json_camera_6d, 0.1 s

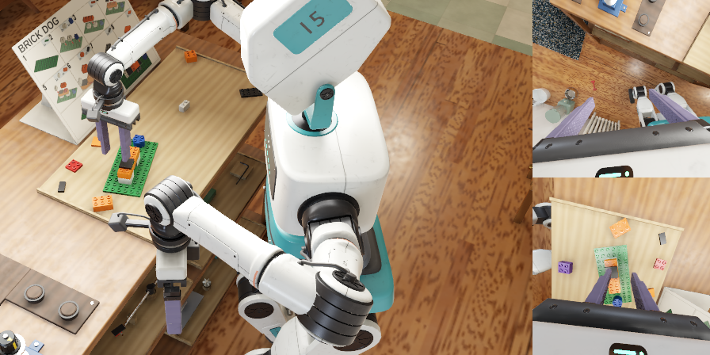R -372 -64 1714, -7 67 74, -92 -32 21, 46. L -165 209 1245, -7 67 74, -8 -74 67, 128. Base. Camera 1338, 7 -67 -74
{"right": {"position": [-0.372, -0.064, 1.714], "rotation": [-0.379, 0.664, -0.644, -0.923, -0.324, 0.209], "gripper": 0.046}, "left": {"position": [-0.165, 0.209, 1.245], "rotation": [-0.994, 0.016, -0.105, -0.082, -0.740, 0.668], "gripper": 0.128}, "base": [0.000, 0.000, 0.000]}

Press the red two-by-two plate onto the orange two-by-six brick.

{"right": {"position": [-0.408, -0.063, 1.721], "rotation": [-0.723, 0.475, -0.502, -0.687, -0.567, 0.454], "gripper": 0.046}, "left": {"position": [-0.165, 0.209, 1.245], "rotation": [-0.994, 0.016, -0.104, -0.082, -0.740, 0.668], "gripper": 0.128}, "base": [0.000, 0.000, 0.000]}
